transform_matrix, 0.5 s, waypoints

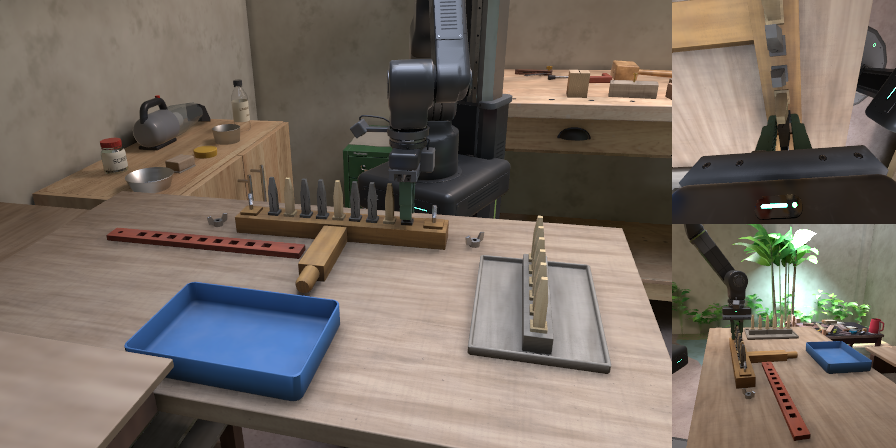R 372 158 61, 0 0 -100, -90 -43 0, 19. Base. Camera 1161 692 469, -68 -61 -41, -65 76 -4
matrix: 0.431 -0.902 0.001 0.372 -0.902 -0.431 -0.002 0.158 0.002 0.000 -1.000 0.061; gripper: 0.019
base: 0.000 0.000 0.000

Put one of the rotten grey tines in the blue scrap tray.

matrix: 0.431 -0.902 0.001 0.373 -0.902 -0.431 0.000 0.159 0.001 -0.001 -1.000 0.100; gripper: 0.000
